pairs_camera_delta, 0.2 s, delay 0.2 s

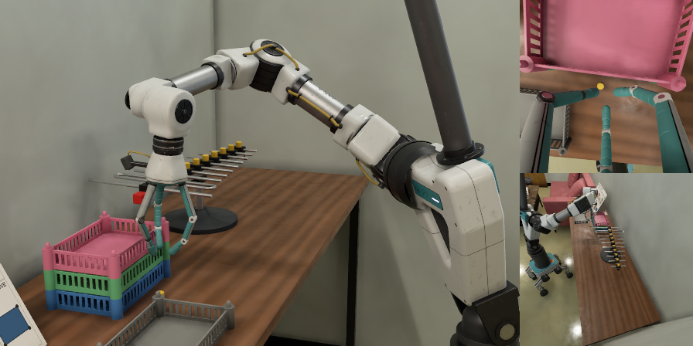R -199 153 1415, -10 96 28, 64 -15 75, 28, tips 0 -21 199, 18 10 199, -18 10 199. Base. Camera 597, 0 -97 -24

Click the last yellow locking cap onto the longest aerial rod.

position x=-4 y=+50 z=-1 rotation rx=-0.9 ry=+6.8 rz=+2.0 grip=-1 thumb thumb_x=+0 thumb_y=+0 thumb_z=+0 index index_x=+0 index_y=+0 index_z=+0 middle middle_x=+0 middle_y=+0 middle_z=-1 | base forward=+0 left=+0 turn_left=+0.0
